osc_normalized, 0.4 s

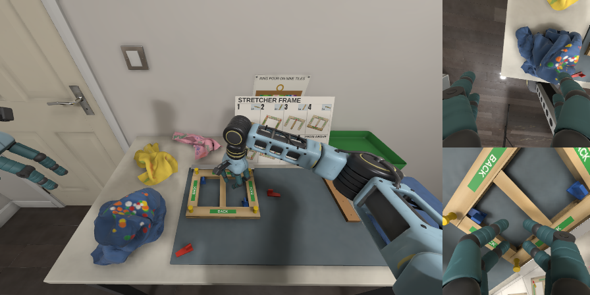R 492 -108 875, 1 0 -100, 81 59 0, 19, tips 19 -18 131, 19 17 131, -19 18 131, -19 -18 131. L 399 373 1082, 0 0 -100, 0 -100 0, 112, tips 19 66 131, 19 -66 131, -19 -66 131, -19 66 131. Base. Camera 137 -11 1357, 74 -11 -66, -14 -99 0

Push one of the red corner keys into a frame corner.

[-0.070, -0.253, 0.005, 0.004, 0.007, -0.448, 0.66, 0.000, 0.000, 0.000, 0.000, 0.000, 0.000, 0.000, 0.000, 0.000, 0.000, 0.000, 0.000, 0.000, -0.002, 0.001, 0.000, 0.000, 0.000, -1.00, 0.000, 0.000, 0.000, 0.000, 0.000, 0.000, 0.000, 0.000, 0.000, 0.000, 0.000, 0.000, 0.000, 0.000, 0.000]
